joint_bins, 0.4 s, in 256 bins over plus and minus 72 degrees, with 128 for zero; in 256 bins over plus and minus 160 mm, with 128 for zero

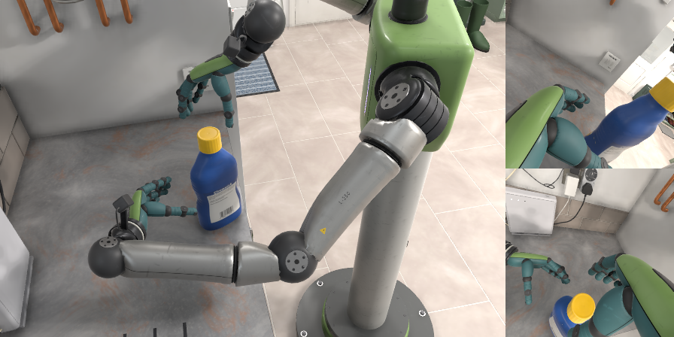R joints 118 -13 -87 83 77 -91 114, 445 245 1227, 7 25 -96, 98 -22 2, 85, tips 15 -3 125, 21 97 125, 4 96 125, -12 98 122, -27 93 108. L joints 46 41 -18 57 119 -108 -7, 515 311 1057, -67 -66 -34, -70 71 1, 96, tips 15 11 123, 21 -104 125, 4 -104 125, -12 -105 122, -28 -104 103. Camera 218 959 1761, 14 -72 -68, -99 -15 -5

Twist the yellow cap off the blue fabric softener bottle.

122 130 123 135 123 131 134 185 128 131 128 128 124 128 128 124 128 128 124 128 128 123 129 107 130 134 159 131 143 137 220 128 123 128 128 132 128 128 132 128 128 132 128 128 131 129
